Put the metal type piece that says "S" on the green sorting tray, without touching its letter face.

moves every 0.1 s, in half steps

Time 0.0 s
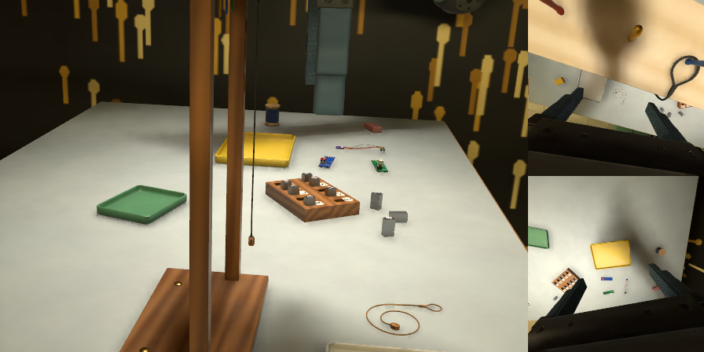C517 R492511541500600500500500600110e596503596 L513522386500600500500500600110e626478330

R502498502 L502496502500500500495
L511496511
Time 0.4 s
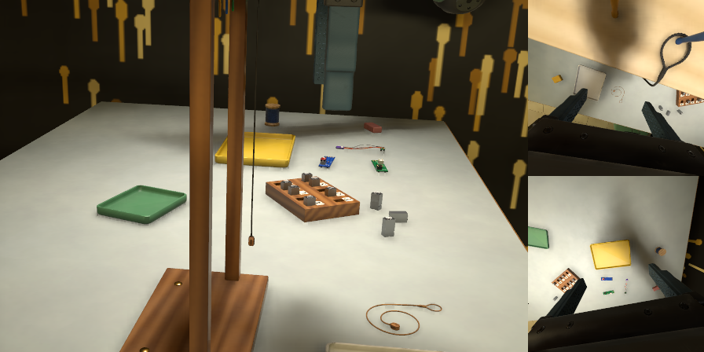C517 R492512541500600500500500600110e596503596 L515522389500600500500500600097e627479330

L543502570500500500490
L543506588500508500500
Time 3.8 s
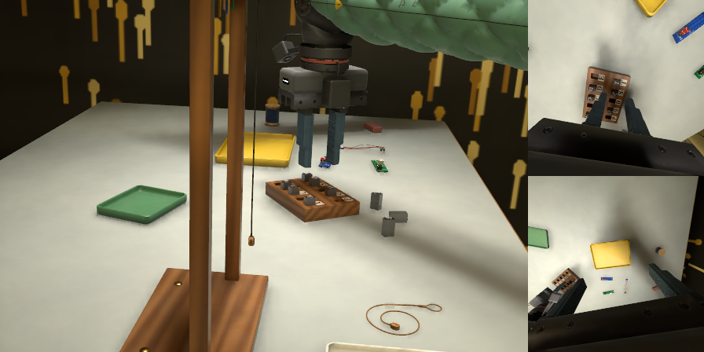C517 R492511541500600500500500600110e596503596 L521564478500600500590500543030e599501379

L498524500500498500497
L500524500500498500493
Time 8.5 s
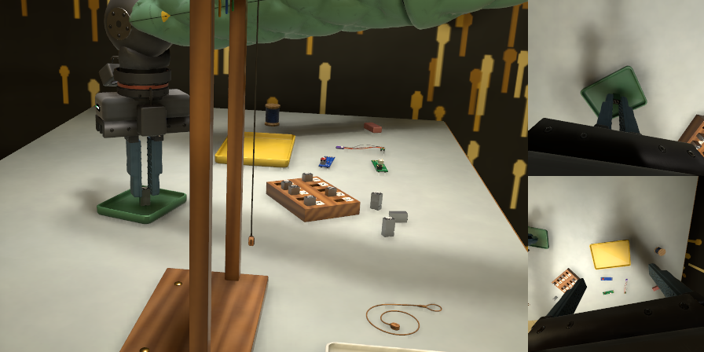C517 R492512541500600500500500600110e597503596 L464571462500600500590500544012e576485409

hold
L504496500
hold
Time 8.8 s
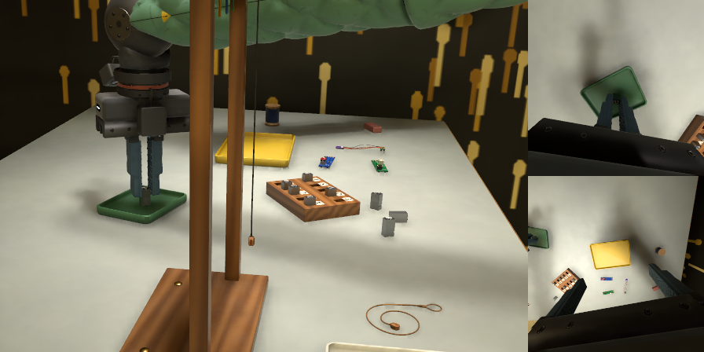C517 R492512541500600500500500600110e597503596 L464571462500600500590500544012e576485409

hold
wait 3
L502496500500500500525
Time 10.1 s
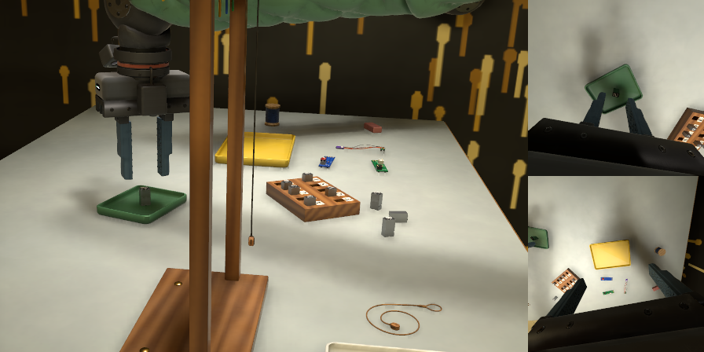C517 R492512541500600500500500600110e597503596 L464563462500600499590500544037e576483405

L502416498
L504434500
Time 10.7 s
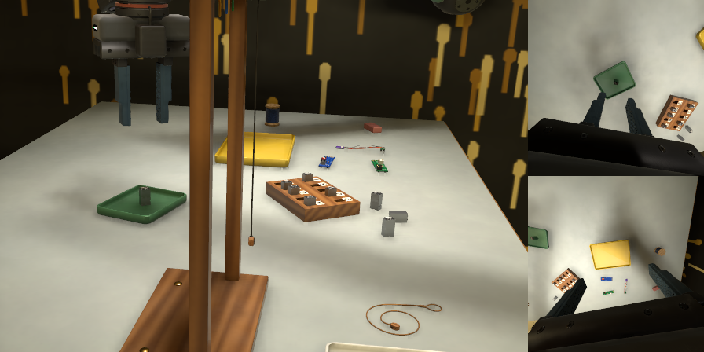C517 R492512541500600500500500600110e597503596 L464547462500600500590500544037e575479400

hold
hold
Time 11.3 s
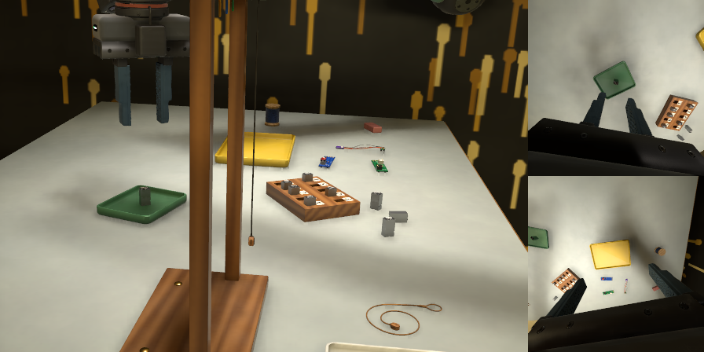C517 R492512541500600500500500600110e597503596 L464547462500600500590500544037e575479400

hold
hold
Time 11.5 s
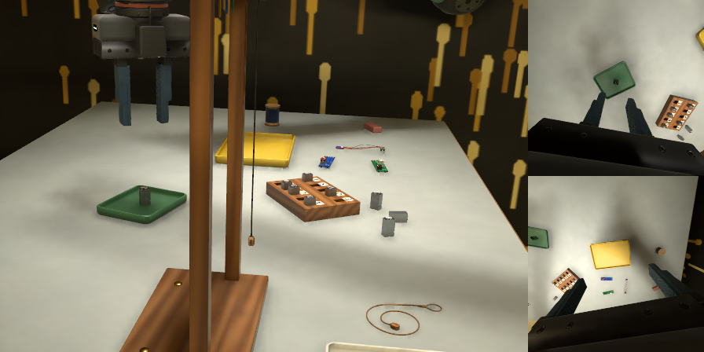C517 R492512541500600500500500600110e597503596 L464547462500600500590500544037e575479400

done
